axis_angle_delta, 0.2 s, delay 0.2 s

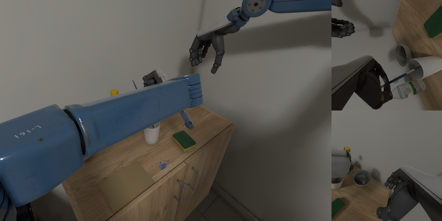R 763 -500 1118, 1 0 -100, 100 0 1, 79, tips 21 16 177, 30 117 178, 6 117 178, -18 118 173, -39 121 155. L 848 -227 1004, 73 43 -53, -50 86 0, 0, tips 25 -55 154, 27 -76 156, 9 -63 92, -15 -59 82, -31 -58 74. Camera 369 98 1362, 58 -57 -58, -67 -74 6

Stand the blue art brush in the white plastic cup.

right position: 0.0 0.0 0.0; gripper: 7.9; thumb: 0.0 0.0 0.0; middle: 0.0 -0.1 0.0; ring: 0.0 0.0 0.0; little: 0.0 0.0 0.0
left position: -0.9 -0.4 -5.8; rotation: 0.19 -0.82 -0.54 0.2; gripper: 0.0; thumb: 0.0 -0.3 -0.2; index: 0.0 0.2 -0.2; middle: 0.0 0.0 0.0; ring: 0.0 0.0 0.0; little: 0.1 0.0 0.0
